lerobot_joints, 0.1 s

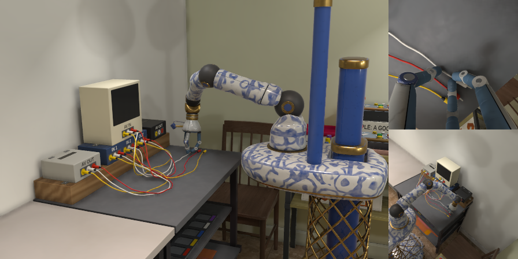R joints -5 69 -52 80 63 69 28, 560 -189 15, 0 18 -98, 2 -98 -18, 17, tips 0 -34 147, 8 1 145, -8 2 145. Torso joints 542. Base. Camera -210 1569 608, 38 -89 -25, -92 -39 -2
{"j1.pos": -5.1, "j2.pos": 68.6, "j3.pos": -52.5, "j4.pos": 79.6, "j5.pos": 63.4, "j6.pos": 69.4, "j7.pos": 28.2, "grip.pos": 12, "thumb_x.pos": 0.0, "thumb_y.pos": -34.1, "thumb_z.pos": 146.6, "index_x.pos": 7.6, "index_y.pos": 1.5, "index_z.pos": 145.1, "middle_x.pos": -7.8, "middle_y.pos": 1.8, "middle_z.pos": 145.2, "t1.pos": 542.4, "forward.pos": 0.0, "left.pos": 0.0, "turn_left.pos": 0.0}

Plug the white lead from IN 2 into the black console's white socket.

{"j1.pos": -7.5, "j2.pos": 67.5, "j3.pos": -54.8, "j4.pos": 81.1, "j5.pos": 62.7, "j6.pos": 69.2, "j7.pos": 27.5, "grip.pos": 2, "thumb_x.pos": 0.0, "thumb_y.pos": -34.3, "thumb_z.pos": 146.9, "index_x.pos": -1.4, "index_y.pos": 1.5, "index_z.pos": 141.1, "middle_x.pos": 1.2, "middle_y.pos": 0.9, "middle_z.pos": 141.2, "t1.pos": 542.5, "forward.pos": 0.0, "left.pos": -0.1, "turn_left.pos": 0.0}
